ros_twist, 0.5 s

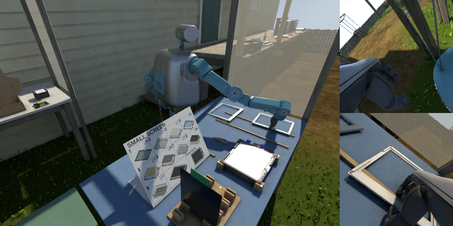R 356 -661 855, -22 7 -97, 91 36 -18, 22, tips 16 21 106, 17 73 108, 6 44 74. L 90 256 564, 0 0 -100, -98 21 0, 40, tips 15 -19 125, 21 -75 125, 4 -75 126. Base. Camera -661 -1193 1552, 38 78 -50, 88 -46 -4

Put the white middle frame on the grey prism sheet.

right_twist: {linear: {x: 0.007, y: 0.003, z: -0.001}, angular: {x: 0.00, y: 0.00, z: 0.00}}
right_gripper: {position: 0.022}
right_thumb: {thumb_x: 0.000, thumb_y: 0.000, thumb_z: 0.000}
right_index: {index_x: 0.000, index_y: 0.000, index_z: 0.000}
right_middle: {middle_x: 0.000, middle_y: 0.000, middle_z: 0.000}
left_twist: {linear: {x: 0.000, y: 0.000, z: 0.000}, angular: {x: 0.00, y: 0.00, z: 0.00}}
left_gripper: {position: 0.041}
left_thumb: {thumb_x: 0.000, thumb_y: 0.000, thumb_z: 0.000}
left_index: {index_x: 0.000, index_y: 0.000, index_z: 0.000}
left_middle: {middle_x: 0.000, middle_y: 0.000, middle_z: 0.000}
cmd_vel: {linear: {x: 0.000, y: 0.000}, angular: {z: 0.000}}
